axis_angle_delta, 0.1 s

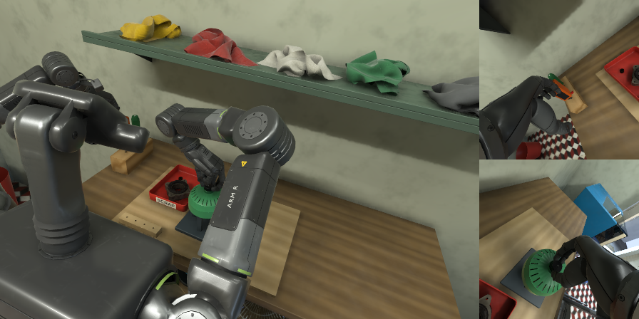R 454 -37 181, 0 0 -100, 9 -100 0, 20, tips 13 29 124, 23 63 125, 6 64 125, -10 43 56, -22 42 51. L 501 378 254, 0 0 -100, -100 0 0, 69, tips 15 -5 124, 21 -89 125, 5 -89 125, -12 -89 122, -27 -91 109. Base. Camera -126 -300 711, 79 24 -56, 36 -93 11

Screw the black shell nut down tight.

right position: 0.1 -0.2 0.0; rotation: 0.00 0.00 -1.00 22.5; gripper: 0.4; thumb: 0.5 2.0 -0.6; index: -0.1 -0.7 -0.2; middle: 0.0 -0.7 -0.3; ring: 0.1 0.0 0.0; little: 0.1 0.0 0.1
left position: 0.0 0.0 0.0; gripper: 7.0; thumb: 0.0 0.0 0.0; index: 0.0 0.0 0.0; ring: 0.0 -0.1 0.0; little: 0.0 0.0 0.0
base: 0.0 0.0 0.0
